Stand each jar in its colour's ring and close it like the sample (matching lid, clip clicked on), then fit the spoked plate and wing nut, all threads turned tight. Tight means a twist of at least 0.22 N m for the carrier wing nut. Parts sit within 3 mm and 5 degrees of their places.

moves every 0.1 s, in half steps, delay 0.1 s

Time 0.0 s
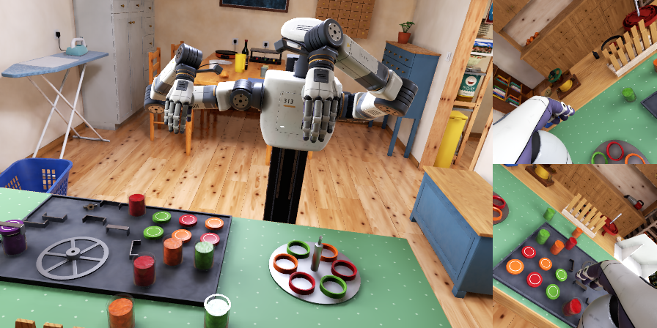C525 R462600532500600500491500400096t515488623i521606624m504606625r487607622l472604602e423603607 L546569456500600500509500600096t515512623i521394624m504394625r487393622l472396602e617558511

hold
B500499503
B500497510
B500494520
B500490530
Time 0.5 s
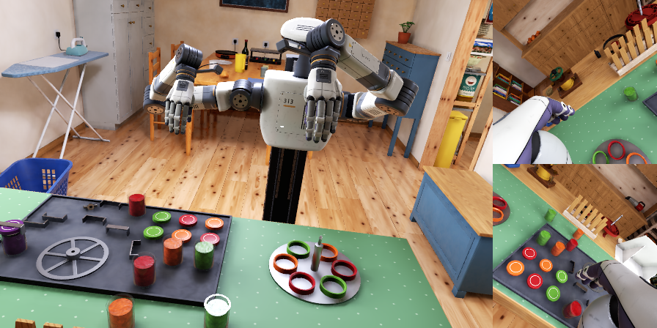C525 R464600529500600500494500400096t515488623i521606624m504606625r487607622l472604602e422603603 L550569456500600500505500600096t515512623i521394624m504394625r487393622l472396602e619558513

B499487539
B499484548
B499481556
B497479563
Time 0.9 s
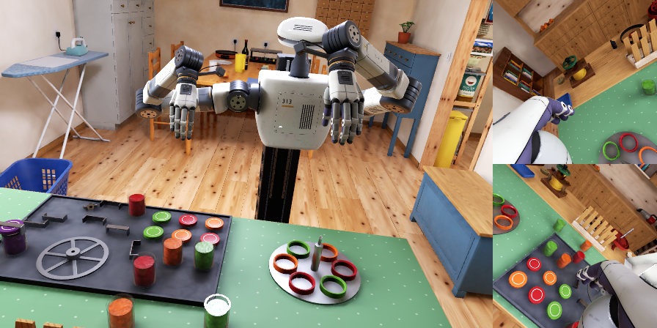C525 R468600518500600500506500400096t515488623i521606624m504606625r487607622l472604602e419603590 L563569456500600500494500600096t515512623i521394624m504394625r487393622l472396602e624558519

B496477568
B494475572
B492474576
B491474578
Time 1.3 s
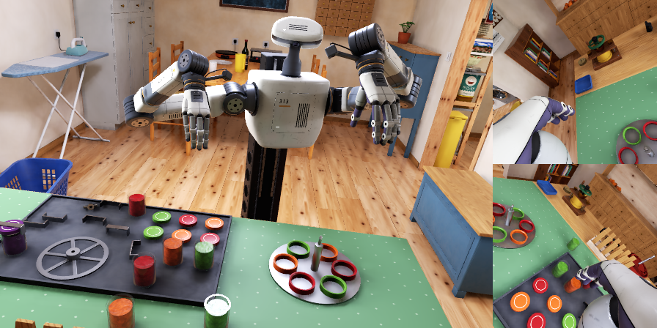C525 R480600502500600500527500404096t515488623i521606624m504606625r487607622l472604602e417603562 L586570461500600500473500596096t515512623i521394624m504394625r487393622l472396602e631558535

B489474580
B488475578
B487476577
B486478574
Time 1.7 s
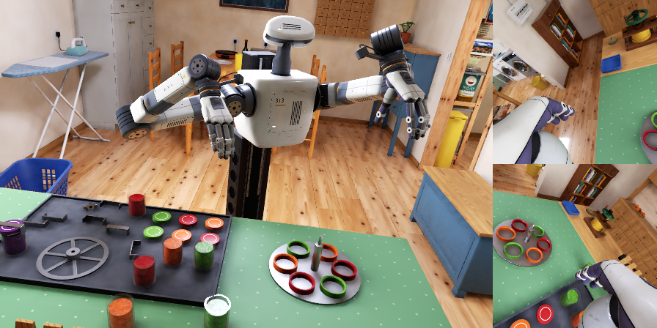C525 R499600489500600500552500415096t515488623i521606624m504606625r487607622l472604602e423603527 L611570478500600500448500585096t515512623i521394624m504394625r487393622l472396602e636558565

B486481569
B486484564
B487486557
B489488549
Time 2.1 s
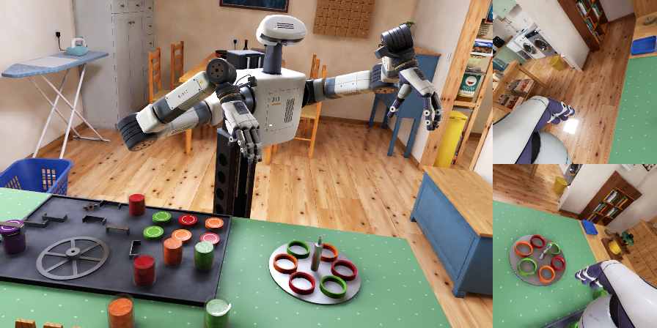C525 R514600486500600500568500427096t515488623i521606624m504606625r487607622l472604602e433603508 L627569498500600500432500573096t515512623i521394624m504394625r487393622l472396602e634558587

B490491541
B492494531
B495496522
B497498512
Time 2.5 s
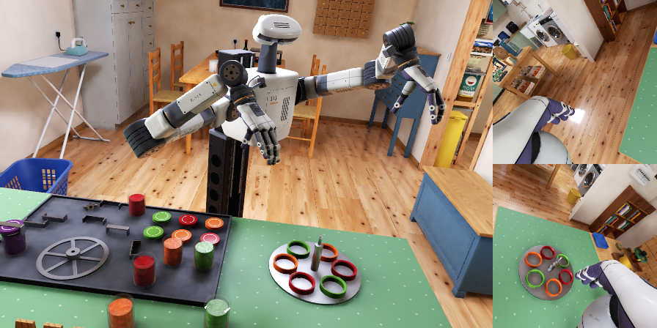C525 R522600486500600500575500434096t515488623i521606624m504606625r487607622l472604602e438603501 L633569508500600500425500566096t515512623i521394624m504394625r487393622l472396602e632558597

hold
hold
hold
hold
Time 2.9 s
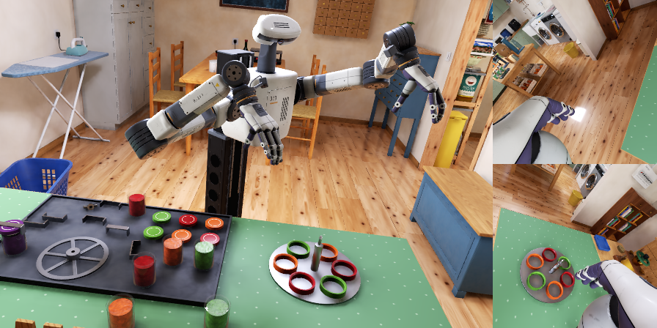C525 R524600486500600500576500434096t515488623i521606624m504606625r487607622l472604602e440603499 L634569510500600500424500565096t515512623i521394624m504394625r487393622l472396602e632558599

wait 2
Ri501500500r500494501l500499500
Ri502500500m501500500r500467498l502482507
Rm502500500r502439474l505451500
Ri502500500m502500500r502447453l507439474
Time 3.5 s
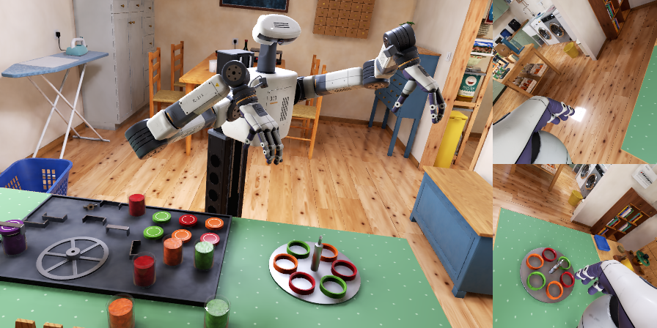C525 R524600486500600500576500434096t515488623i523605624m505606625r487582621l473592607e440603499 L634569510500600500424500565096t515512623i521394624m504394625r487393622l472396602e632558599

Rr504473453l505458452
Rl503486463
Rr500499492l500500482
Rr500500498l500501496
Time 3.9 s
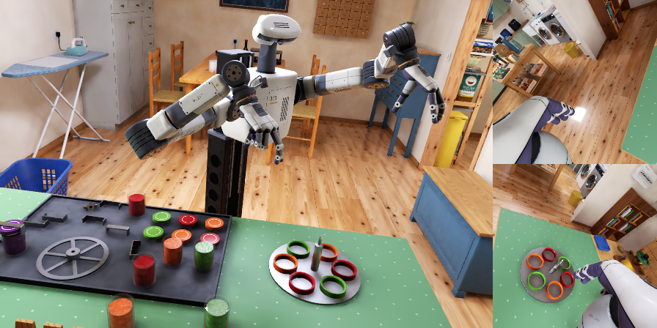C525 R524600486500600500576500434096t515488623i524605624m506606625r490540570l478538564e440603499 L634569510500600500424500565096t515512623i521394624m504394625r487393622l472396602e631558599

R491504495500502500500t500510501i500486501m500489500r500500496l501501497
R472514482500506500500t500512501i500485501m500488500
R453528468500510500500t500514501i500488500m500488500
R436544459500514500500t500505500m500495500
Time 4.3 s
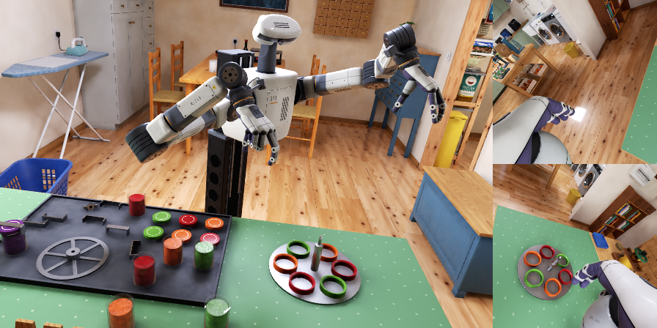C525 R520602484500600500574500432080t515498624i524591626m506596625r490540566l479539560e440606500 L634569510500600500424500565096t515512623i521394624m504394625r487393622l472396602e632558599

R427558454500516500500t500505500i500498500m500495500e481582556
R423564451500516500500t500505500i500498500m500498500e464562575
R423562451499516503500t501519499i499490500m500491499r500501498l500500498e467552574
R424560453498516501500t500505500i500497500m500497500r500500499l500500499e482554567
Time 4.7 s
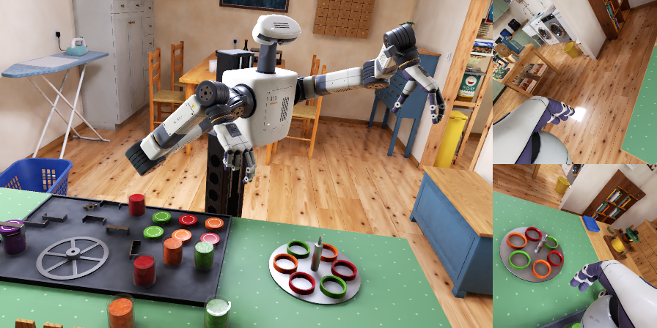C525 R503615473500600500565500424062t515510624i524585625m506588625r490540566l479539559e434625515 L634569510500600500424500565096t515512623i521394624m504394625r487393622l472396602e632558599

R425562450500516500500t500495500i500503500m501500500r500500501l500500501
R425564450500518500500m500503500r500500501
R425564450498518501500l500500501
R424562453498516501500
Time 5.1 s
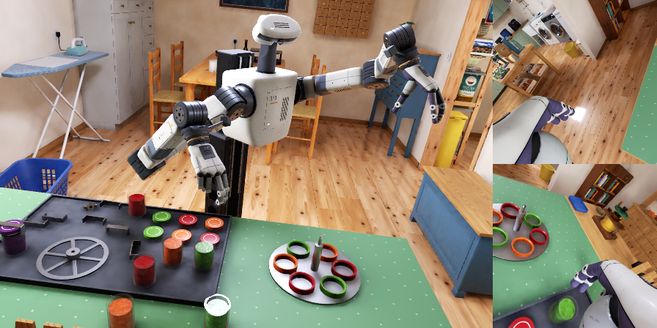C525 R490627464501600501556500417067t515506625i524588625m506588625r490540566l479539560e433633524 L634570510500600500424500565096t515512623i521394624m504394625r487393622l472396602e632558599

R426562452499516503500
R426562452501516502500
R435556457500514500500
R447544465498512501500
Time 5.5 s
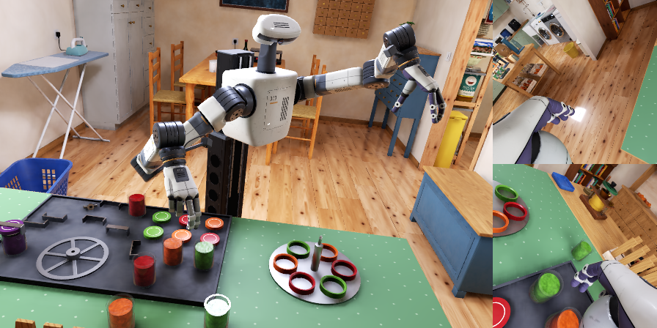C525 R475639454500600501547501412068t515505624i524588625m506589625r490540566l479539560e433639532 L634569510500600500424500565096t515512623i521394624m504394625r487393622l472396602e632558599

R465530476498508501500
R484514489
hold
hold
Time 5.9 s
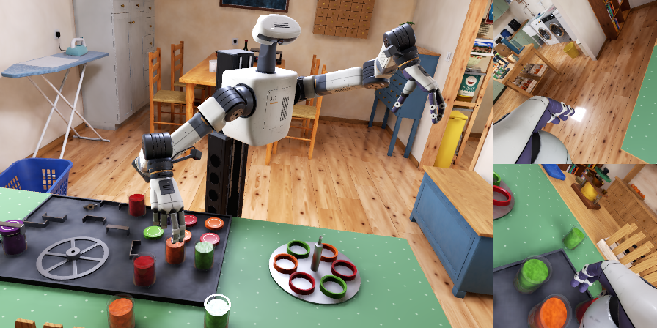C525 R468645450500600500543500410068t515505624i524588625m506589625r490540566l479539560e433641535 L634569510500600500424500565096t515512623i521394624m504394625r487393622l472396602e632558599

hold
hold
R504496505500508500500
R509492509500516500500
R513492514500524500500
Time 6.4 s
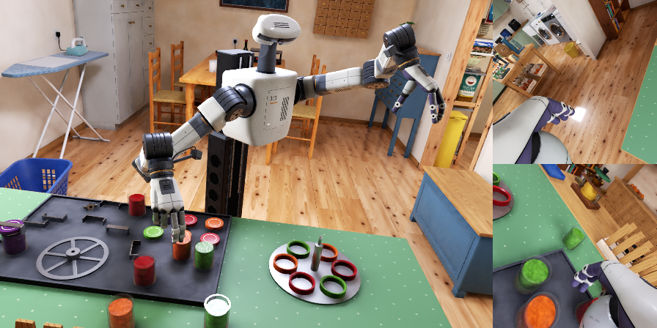C525 R469645450500600500541500409068t515505624i524588625m506589625r490540566l479539560e433641535 L634569510500600500424500565096t515512623i521394624m504394625r487393622l472396602e632558599

R514496518500530500500
R514500518500532500500
R516502517500530500500
R513502514500524500500e500502504
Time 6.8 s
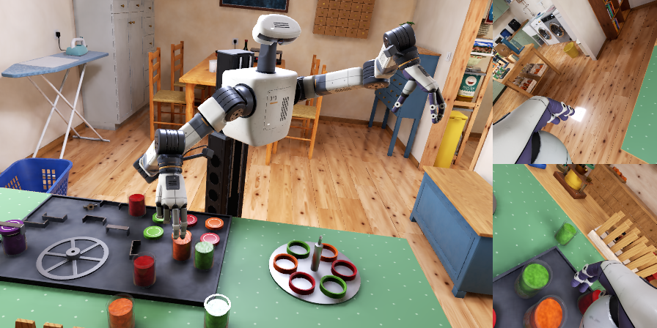C525 R471644453500600500522500402068t515505624i524588625m506589625r490540566l479539560e434643536 L634569510500600500424500565096t515512623i521394624m504394625r487393622l472396602e632558599

R509502511500518500500e497500503
R505502506500510500500
hold
hold
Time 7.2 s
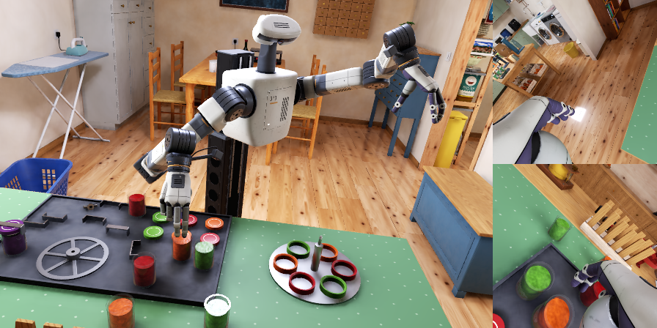C525 R473644456500600500509500400068t515505624i524588625m506589625r490540566l479539560e434643537 L634569510500600500424500565096t515512623i521394624m504394625r487393622l472396602e631558599

R502518499
R502536499
R500550500
R500554500t500506500i500494500m500494500
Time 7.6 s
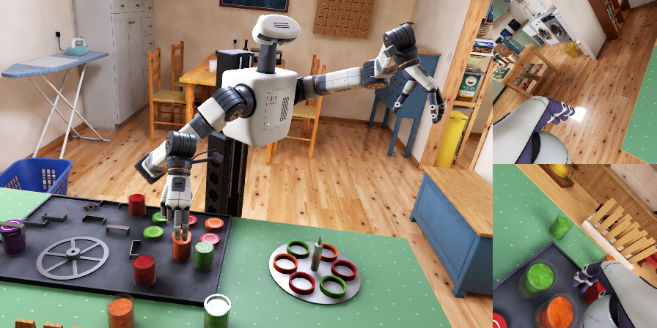C525 R474648456500600500509500400068t515505624i524588625m506589625r490540566l479539560e435644538 L634569510500600500424500565096t515512623i521394624m504394625r487393622l472396602e631558599

R500548500t500512500i500488500m500488500
R500538500t500512500i500488500m500488500
R500520500t500501500i500500499m500497500
Rt500504500i499500500r500500499l500500499
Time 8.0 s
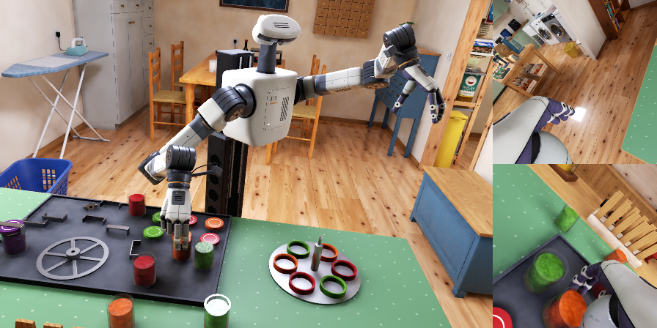C525 R474657455500600500509500400050t515514625i524579626m506579625r490540566l479539560e436648543 L634569510500600500424500565096t515512623i521394624m504394625r487393622l472396602e631558599

R500504500t501513498i499496499m500496499r500500497l501500497
Rt501521496i499490499m500492498
Rt501519497m500492498r500500497l501501497
Rt501521496i499487499m500488498r500500497
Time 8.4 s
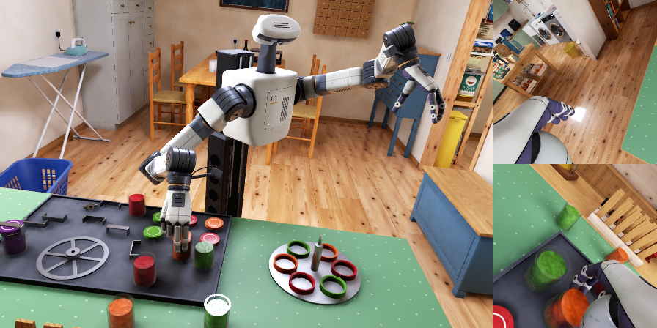C525 R474658456500600500509500400048t515516624i523579625m506579625r490540563l479539557e436648544 L634569510500600500424500565096t515512623i521394624m504394625r487393622l472396602e631558599

Rr500500497l500500498
R500486500r500500497l500500498
R500460500t501522496i499489498r500500497l500500498
R501428497
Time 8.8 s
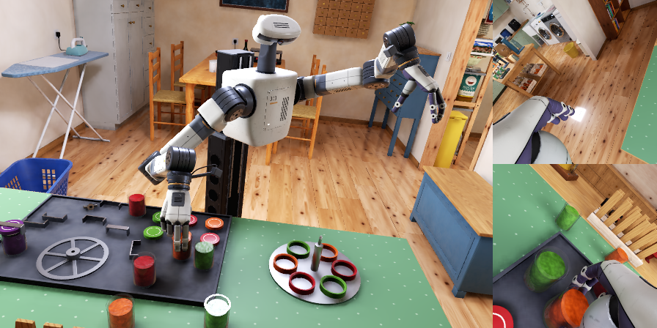C525 R474657456500600500509500400048t515515624i524578626m506578625r490540560l479540554e436648544 L634569510500600500424500565096t515512623i521394624m504394625r487393622l472396602e631558599

R502404499r500501498l500501498
R509394500
R522392499e491446425
R548418499r500501499l500501499
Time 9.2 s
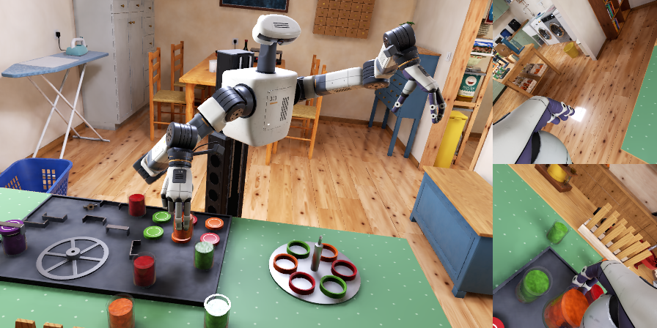C525 R476635455500600500509500400048t515515624i524578625m506578625r490541558l478541552e434639530 L634569510500600500424500565096t515512623i521394624m504394625r487393622l472396602e631558599

R580456497
R599496497
R606522497t502522496r499501499
R604534497
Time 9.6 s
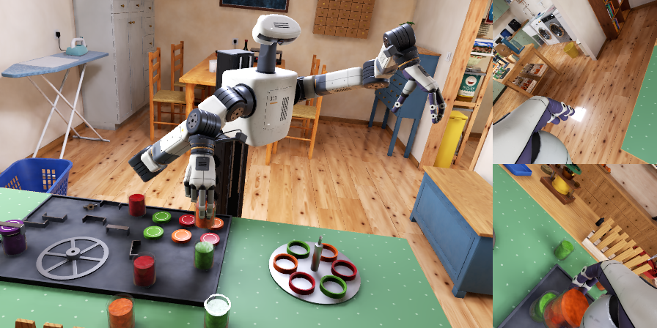C525 R494632455500600500509500400048t515515624i524578625m506578625r490542557l478542551e436631518 L634569510500600500424500565096t515512623i521394624m504394625r487393622l472396602e631558599

R604538497
R604538497e514444443
R605540499
R591534499e520416436
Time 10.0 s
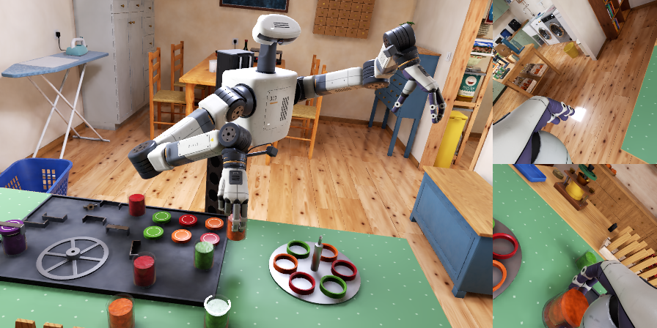C525 R513639455499600500509500400048t515515624i524578625m506578625r490542556l478542551e438624509 L634569510500600500424500565096t515512623i521394624m504394625r487393622l472396602e631558599

R567524498e514412448
R550516500e519426459
R543514498e525458467
R542516496e535512476
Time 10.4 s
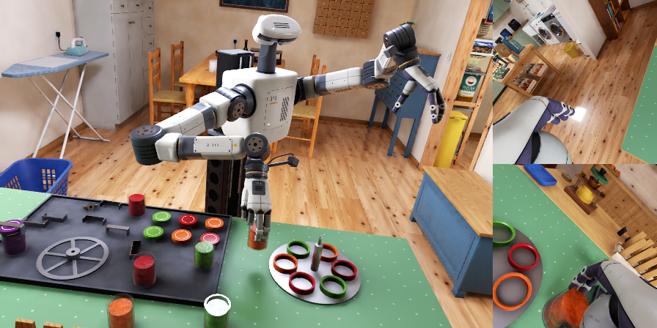C525 R526644455499600500508500400048t515515624i524578625m506578625r490542556l478542551e442607498 L634569510500600500424500565096t515512623i521394624m504394625r487393622l472396602e631558599

R556522497502500499500
R576528499
R581528499
R570524499
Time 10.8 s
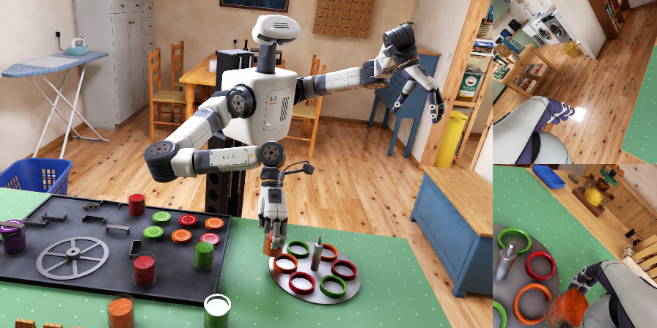C525 R539649454500600501508501400048t515515624i524578625m506578625r490542556l478542551e454617493 L634569510500600500424500565096t515512623i521394624m504394625r487393622l472396602e631558599

R544514500
R520504500
hold
hold
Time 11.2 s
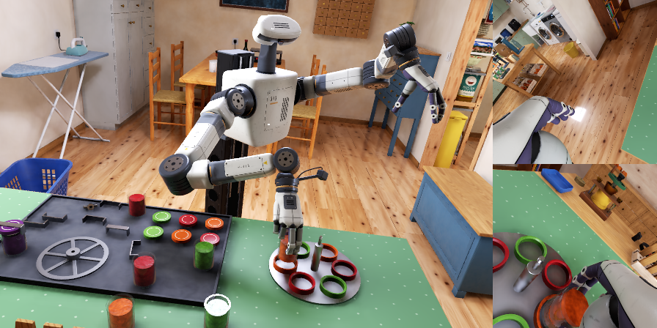C525 R547652454500600501508501400048t515515624i524578625m506578625r490542556l478542551e465626492 L634569510500600500424500565096t515512623i521394624m504394625r487393622l472396602e631558599

hold
R500514500499498498500
R499528498
R497532499
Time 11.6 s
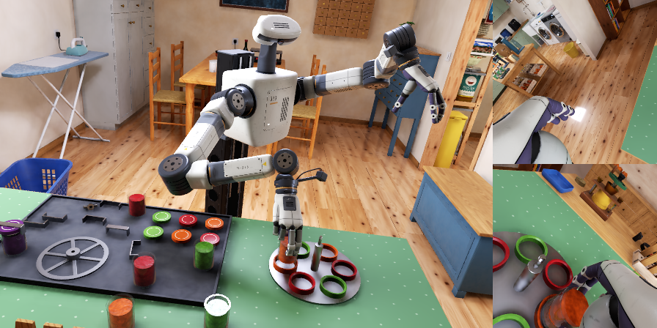C525 R547655454500600500509500400048t515515624i524578625m506578625r490542556l478542551e464626493 L634569510500600500424500565096t515512623i521394624m504394625r487393622l472396602e631558599

R499526498
R500514500
R500504500498500501500
hold
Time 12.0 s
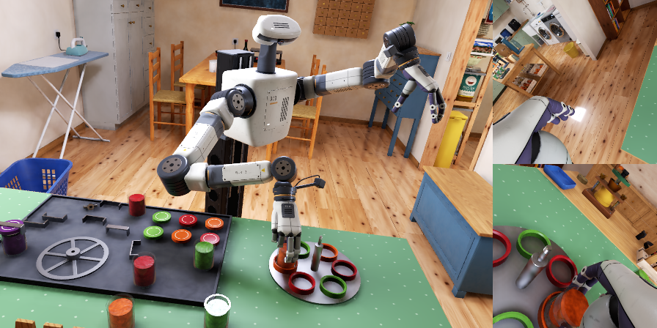C525 R546659454500600500509500400048t516515624i524578625m506578625r490542556l478542551e463627493 L634569510500600500424500565096t515512623i521394624m504394625r487393622l472396602e631558599

hold
Rt500517497i499492499m500492498
R500500500t500506500i500497500m500497500
Rt500499500i500501500m500501500
Rt500497500i500503500m500503500
Rt500496500i500505500m500505500
Rt500492500i500508500m500508500r500500503l501498502
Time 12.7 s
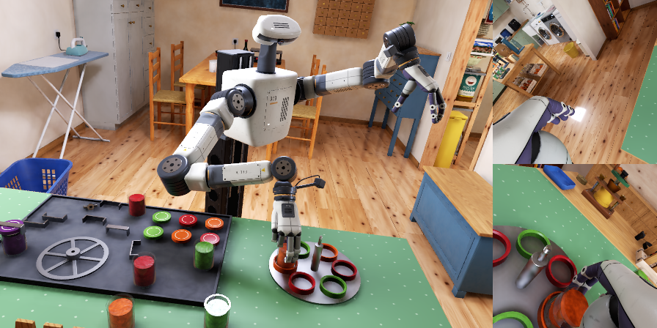C525 R546658454500600499509499400052t516513624i524580625m506580625r490542556l478542551e463627493 L634569510500600500424500565096t515512623i521394624m504394625r487393622l472396602e631558599

Rt500494500i500506500m500506500r500499504l501497503
Rt500497500r500498507l500498505
R500484500t500499500i500502500m500502500
R498456501r500499505l501500503
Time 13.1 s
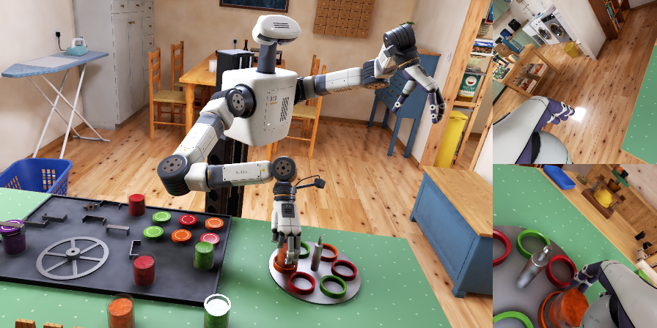C525 R546659454500600499509499400066t515506625i524587625m506587625r490541561l478539555e463627493 L634569510500600500424500565096t515512623i521394624m504394625r487393622l472396602e631558599

R488430497r500500502l501500502
R467414491r500500502
R443424486l500500502
R426452481
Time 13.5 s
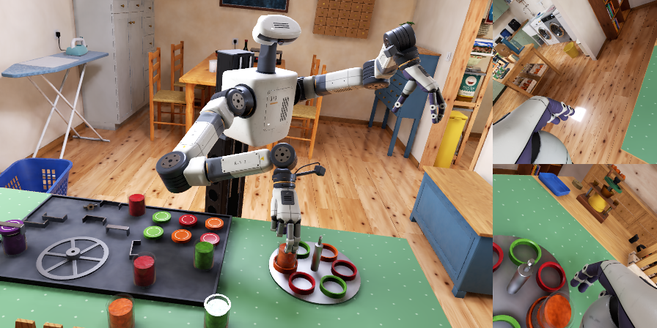C525 R544646453500600499509499400068t515505625i524588625m506588625r490540565l479539558e462623491 L635570510500600500424500565096t515512623i521394624m504394625r487393622l472396602e631558599

R417476480
R429490483e420412527
R446496487e450462526
R455502487e474526529
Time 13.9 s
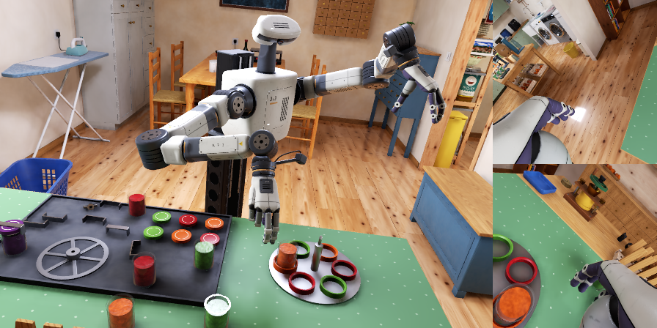C525 R527639449500600499509499400068t515505625i524588625m506588625r490540566l478539559e444605496 L634569510500600500424500565096t515512623i521394624m504394625r487393622l472396602e631558599

R452506486e482562534
R440506483
R416506478
R396506474
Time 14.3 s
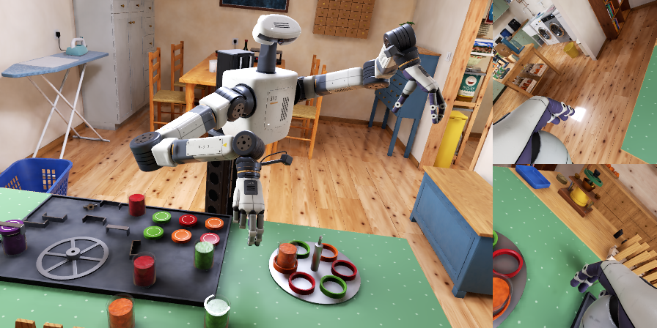C525 R518640446500600500510500400068t515505625i524588625m506588625r490540566l478539559e441615502 L635570510500600500424500565096t515512623i521394624m504394625r487393622l472396602e632558599

R387508474
R384508471500502500500
R386508470
R388508471
